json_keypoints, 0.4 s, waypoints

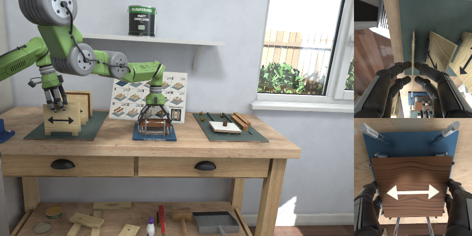R 618 -316 931, -2 -2 -100, 39 -92 1, 126, tips 18 -77 145, 18 76 145, -18 76 145, -18 -77 145. L 370 27 1015, 10 -24 -97, 92 39 0, 2, tips 18 8 147, 18 -10 147, -18 -12 147, -18 12 147. Base. Camera -593 -786 1323, 92 27 -27, 30 -95 6
{"right": {"points": [619.8, -314.1, 1051.2, 588.8, -249.0, 930.6, 646.4, -383.3, 931.9], "thumb": [18.4, -76.7, 144.6], "index": [18.4, 76.5, 145.1], "middle": [-18.4, 76.4, 145.0], "ring": [-18.4, -76.8, 144.9]}, "left": {"points": [358.3, 55.1, 1131.1, 380.4, 31.1, 1015.1, 359.7, 22.3, 1015.1], "thumb": [18.3, 8.4, 147.2], "index": [18.4, -10.1, 147.1], "middle": [-18.4, -11.5, 146.8], "ring": [-18.4, 11.8, 147.2]}, "base": [0.0, 0.0, 0.000]}

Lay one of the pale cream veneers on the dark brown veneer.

{"right": {"points": [619.6, -314.5, 1034.9, 589.0, -251.3, 914.4, 645.3, -381.8, 915.4], "thumb": [18.4, -69.8, 147.1], "index": [18.4, 62.5, 150.4], "middle": [-18.4, 63.5, 149.4], "ring": [-18.4, -61.2, 149.8]}, "left": {"points": [357.9, 55.1, 1131.4, 379.1, 30.6, 1015.4, 360.7, 22.7, 1015.5], "thumb": [18.2, -0.2, 143.8], "index": [18.4, 1.0, 142.8], "middle": [-18.4, 1.6, 143.1], "ring": [-18.4, -1.8, 143.3]}, "base": [0.1, 0.1, 0.000]}
